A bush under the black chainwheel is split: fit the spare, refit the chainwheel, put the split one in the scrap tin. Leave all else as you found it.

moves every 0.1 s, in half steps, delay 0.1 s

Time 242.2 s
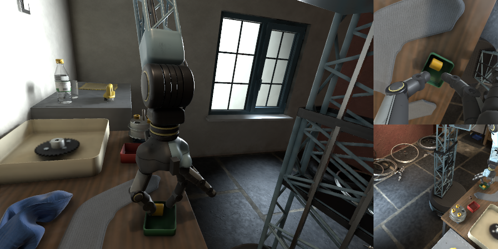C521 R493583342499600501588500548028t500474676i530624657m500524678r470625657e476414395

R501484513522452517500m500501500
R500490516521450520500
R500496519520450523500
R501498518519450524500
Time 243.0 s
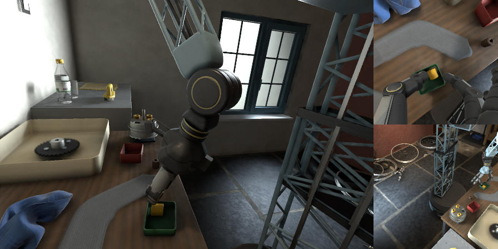C521 R492579348463592513534500594034t500470676i530624657m500528678r470625657e471416376

R501502525504450530500
R499502526502456527500
R501502525500470519500
R500502519500484512500
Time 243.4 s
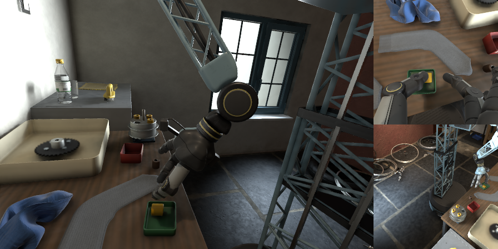C521 R491579353443582499499500600034t500470676i530624657m500527678r470625657e471425375

R499502510
R499502503499498503500
hold
R501500502
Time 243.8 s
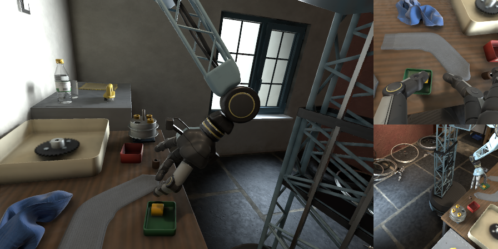C521 R491579355439579495491500600034t500470676i530624657m500527678r470625657e472428377

R500504500
R503514498
R505524497
R505526497
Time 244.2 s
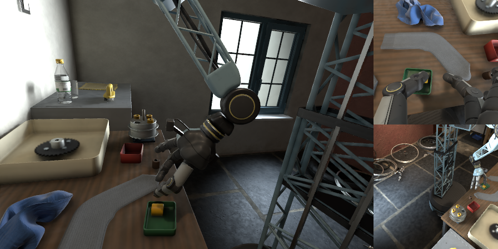C521 R491580355439579494491500600034t500470676i530624657m500527678r470625657e472430377

R503524498
R500516500
R500512500
hold
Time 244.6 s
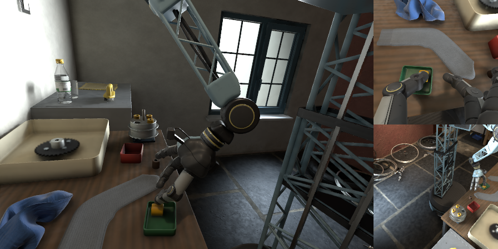C521 R492585355438579494491500600034t500471676i530624657m500527678r470625657e472435377

hold
R501504497
R502502492
R503504485
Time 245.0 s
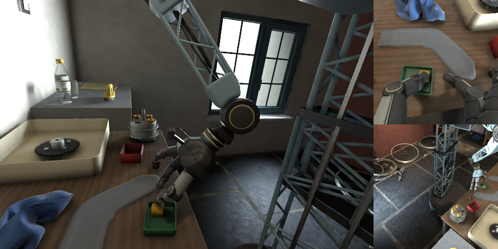C521 R492585355438578494491501600033t500471676i530624657m500527678r470625657e472435378

R502506480t500498500
R504510479t500497501
R502510480
R500506481
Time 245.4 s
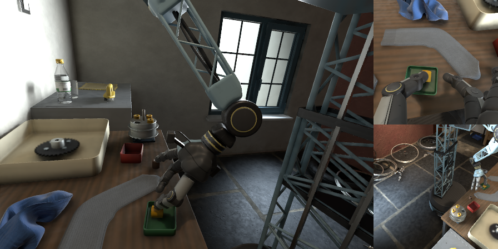C521 R492586351438579494491501600035t500470676i530624657m500527678r470625657e472437375

R501506483
R503504485t500501500
R501504486
R500502484
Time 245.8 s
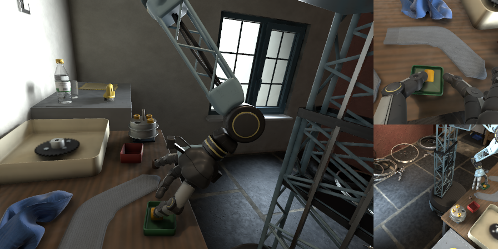C521 R493587347439579494491500600036t500469676i530624657m500527678r470625657e472438372

R503500485t500502500
R502500487
R501500490
R500500493
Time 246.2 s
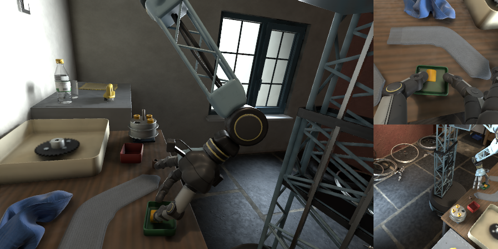C521 R493587344439579494491500600034t500470676i530624657m500527678r470625657e472439370

hold
hold
Rt500499500
hold
R504504495500502500500e498504489
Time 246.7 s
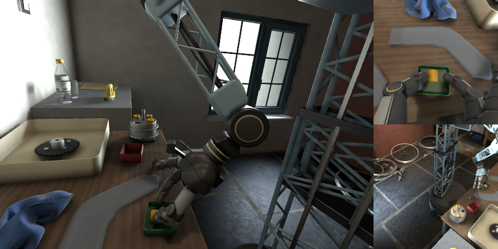C521 R493587343439579494491500600034t500471676i530624657m500527678r470625657e472439370

R508510490500504500500
R507514489500504500500
R502514492500504500500
R501512497
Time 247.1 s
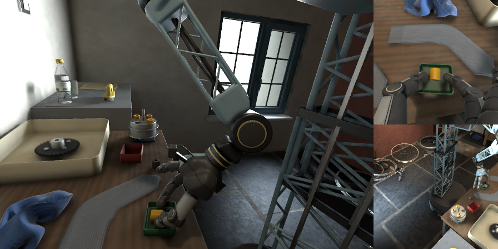C521 R494590341438579496494500600034t500470676i530624657m500527678r470625657e472442368

R502510499t500503500m500498500
R502506499t500506500m500495500
R500506500
Rt500506500m500496501
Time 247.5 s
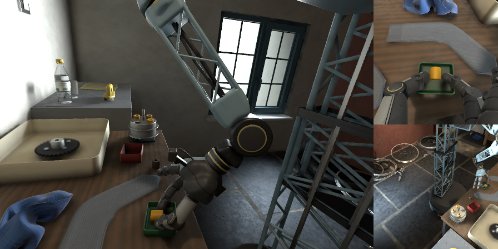C521 R494591341439579496495500600027t500474676i530624657m500524678r470625657e472444368

Rt500501500m500499500
Rt500504498i500499502m500495498r500497502
Rt500506497i500496504m500491496r500493506
Rt500508497i500493506m500489496r500493506
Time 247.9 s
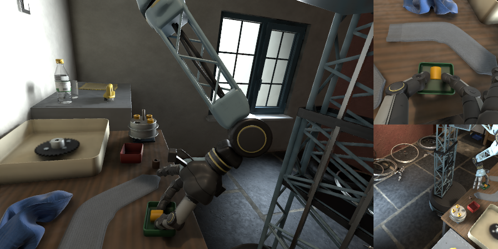C521 R494592341439579496494500600023t500475676i530624657m500522678r470623658e472444368

R500500500t500505498i500493506m500494498r500492506
R500498500t500503499i500492506m500497499r500492506
R500490500i500492506r500492506
R500482500501500497500i500493505r500492505
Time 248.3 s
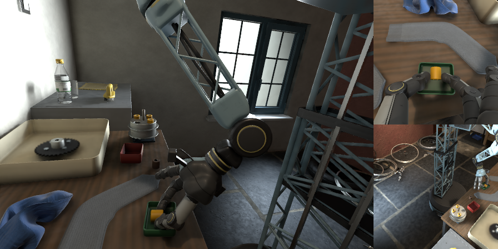C521 R494591341439579496494500600023t500476676i530615665m500522678r470613666e472444368

R497480499501500483500i500494504r500495503
R497482499502500468500
R493484500503500459500m500495498e491394519
R496488500503500454500t500504499i500497502m500493498r500498501
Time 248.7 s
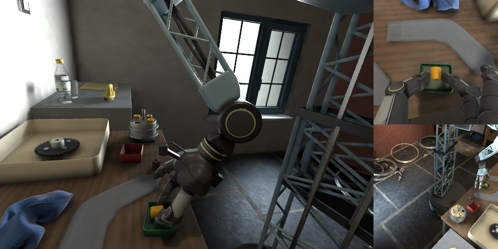C521 R494588341451587497495500600024t500476676i530609669m500522678r470607670e471433368

R495488499502500452500t500505499i500495503m500492498r500494503
R495490499502500452500t500506498i500494503m500491497r500492504
R495490499503500454500i500494503m500490497r500492504
R493492500504500456500t500507498i500494503m500489497r500494503
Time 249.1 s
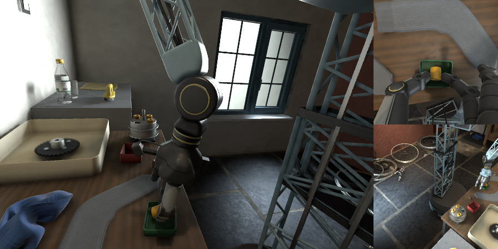C521 R494586341481598499495500600023t500476676i530603672m500522677r470601673e471413367

R493492500502500457500i500494503r500496502
R494494497502500457500i500494503r500497502
R492494498503500459500
R491498496503500459500
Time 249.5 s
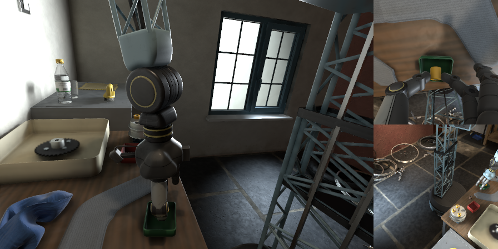C521 R493585341512599500495500600022t500476676i530596676m500522678r470596676e472402349

R492502498502500457500e513526400
R493506500502498457500e506548439
R493510504503498454500e499564470
R492512502504500451500e495574499
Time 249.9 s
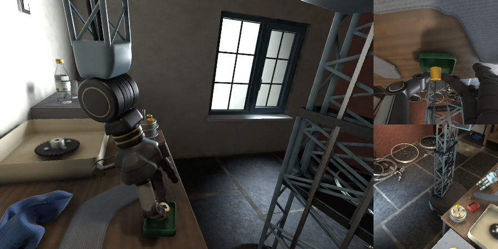C521 R492585341541591501495501600022t500476676i530595676m500522678r470595676e474406329

R494514501503500459500e493578509
R497516502503498470500e496566505
R500516500501498486500t500506498m500491497r500499500e499542503
R502516499500500496500t500503499i500501499m500495498r500501499e499526503
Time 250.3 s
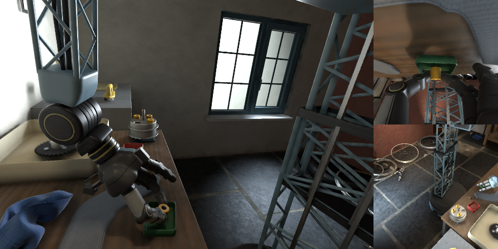C521 R492588341564577504495500600022t500476676i530595676m500522678r470595676e473421329

R500508500i500505497r500506497e499510503
Ri500508496r500509496e500502500
Ri500509496r500508496
Ri500507497m500495499r500506497
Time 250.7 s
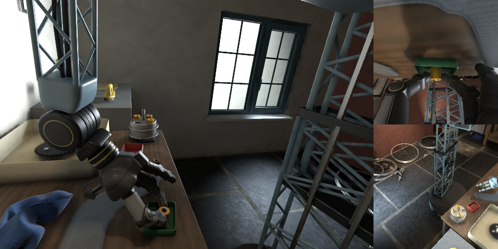C521 R492590341564577503495500600023t500476676i530601673m500522678r470601673e473424330

hold
hold
Ri500501499r500502499
Ri500501499
Rt500502500i500503497m500496499r500503498
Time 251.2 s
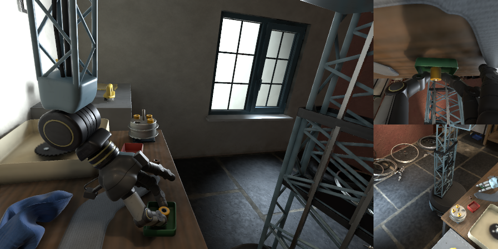C521 R492590341564577503495500600023t500476676i530606671m500522678r470607671e473424329

Rt500499500i500510493m500500499r500509493
Rt500495500i500515490m500504500r500514490
Rt500494500i500515489m500505500r500514489
Rm500505501r500510492
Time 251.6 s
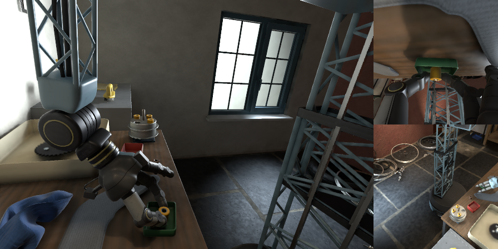C521 R492590341564577503495500600028t500473676i530618662m500525678r470618662e473424329

Rm500503500r500505496
Rt500499500m500501500
hold
R500492500t500499500m500501500
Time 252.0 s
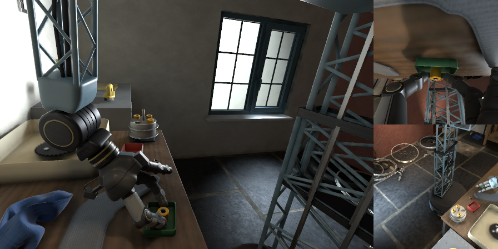C521 R492590341564577503495500600035t500470676i530624657m500528678r470625657e473424329

R500480500
R500470500500506504500
R503468501499514514500t500499500m500501500
R503472501501524525500
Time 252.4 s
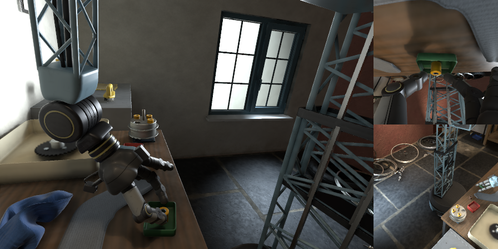C521 R492585341562578501498500600037t500469676i530624657m500529678r470624658e473420330

R504478502501532534500
R505482501504536537500
R505484501506536538500
R505486501510536536500
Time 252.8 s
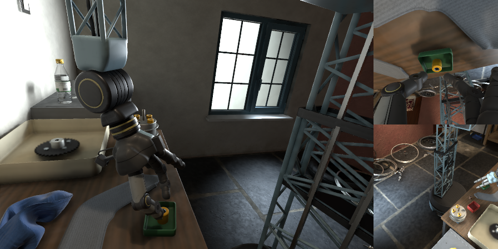C521 R492581341540591491521500598038t500468676i530624657m500529678r470624658e472404340

R507486500512536537500
R507484500515536537500
R504482500517536536500
R503482498515530529500
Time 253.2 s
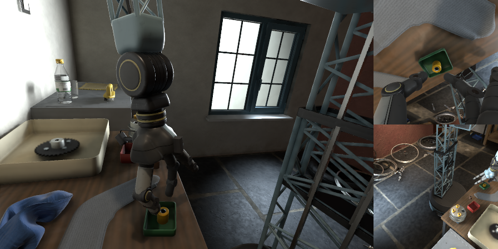C521 R493578341512599494546500589038t500468676i530624657m500529678r470624658e472396355

R503484498510520517500
R503490498505510509500
R502496499
hold
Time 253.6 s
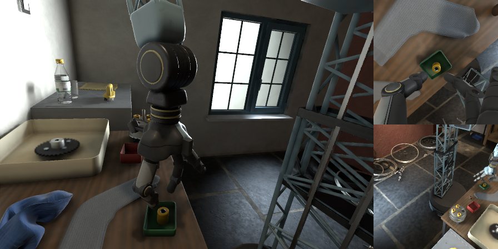C521 R493575341500600500557500582038t500468676i530624657m500529678r470624658e473394363

hold
R500502500
R504514502
R506528503
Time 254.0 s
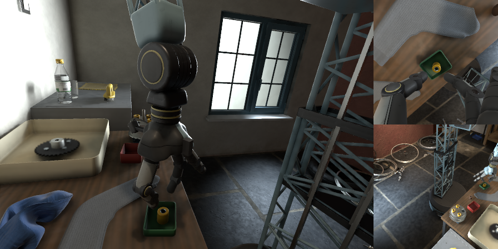C521 R493576341500600500557500582038t500468676i530624657m500529678r470624658e473395363

R505546501e492552502
R503554501t500502500m500498500
R502546499t500505500m500495500
R500528500t500505500
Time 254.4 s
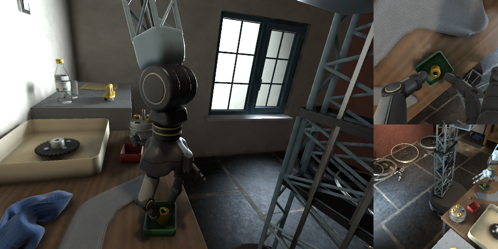C521 R494586341500600500557500582034t500470676i530624657m500528678r470624658e471406364

R498512501t500505500m500495500
R500504500t500505500m500495500
Rt500501500m500498500
Rt500504499i500497502m500494498r500499501
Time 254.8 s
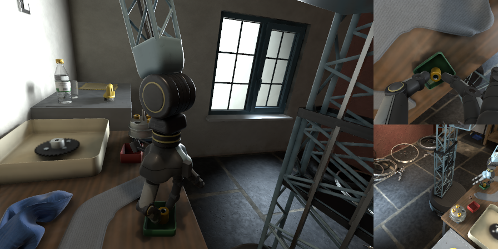C521 R494588341500600500557500582025t500475676i530624657m500523678r470624658e471408365

R502498499t500507498i500493506m500490497r500495504
R502486499t500508497i500493506m500489496r500491507
R500468500t500508497i500492506m500489496r500492506
R499438505500506500500i500492506r500492506
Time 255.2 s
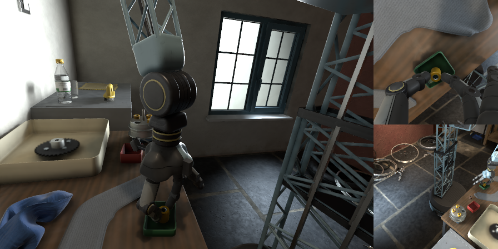C521 R494586341500600500557500582023t500476676i530618663m500522678r470617663e471407365

R494412513500510500500i500492506r500492505
R486402539500518500500i500492505m500489496r500492505
R474408566500526500500i500492505r500492505
R464430593500532500500i500493504r500492505
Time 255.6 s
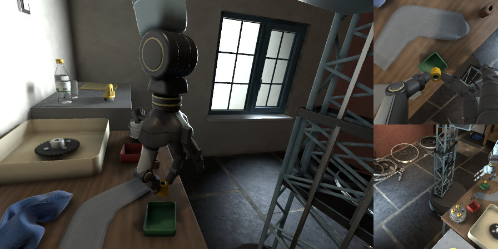C521 R492568347500600500565500576022t500476675i530608670m500522678r470608669e475389368

R457452609499534498500i500492504r500492505
R454470615499538498500r500493503
R452478619502540499500i500495503r500496502
R452484619502542499500i500495502r500497501
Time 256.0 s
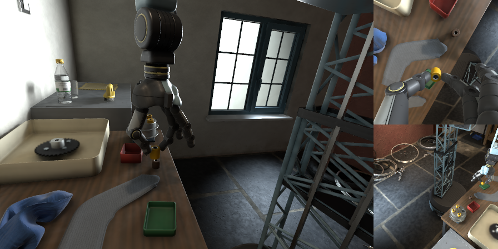C521 R484558370500600499583500556022t500476675i530599674m500522678r470598675e482375382

R454484618500544500500r500497501
R454484618500546500500
R453482621503546501500
R453482616503544501500e497500490
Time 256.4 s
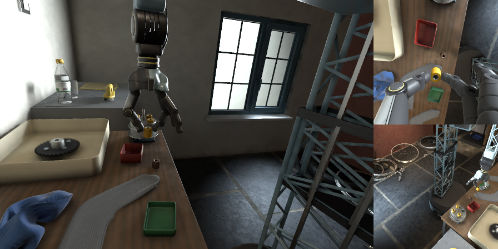C521 R474555395500600499597500526022t500476675i530595676m500522678r470595676e485371389

R453484616503542501500e493510492
R455484620502542499500
R455484620500540500500
R453484616501536502500
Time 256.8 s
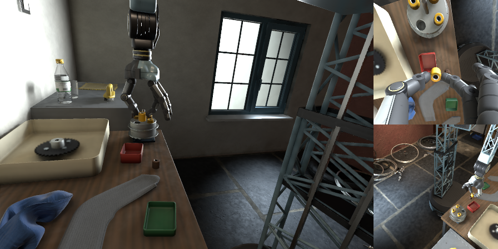C521 R464551421500600499600500494022t500476675i530595676m500522678r470595676e484373386

R454488615503534501500
R460504605503528501500
R466524585503520501500
R479540554501514502500
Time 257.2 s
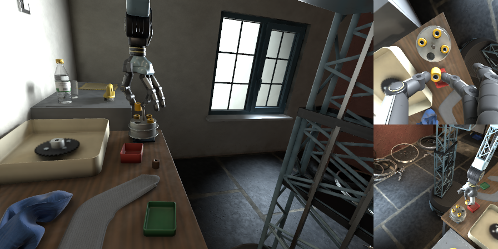C521 R455550444500600500596500471022t500476675i530595676m500522678r470595676e481381387

R490546527501510502500
R498536508
R500522500
R500510500
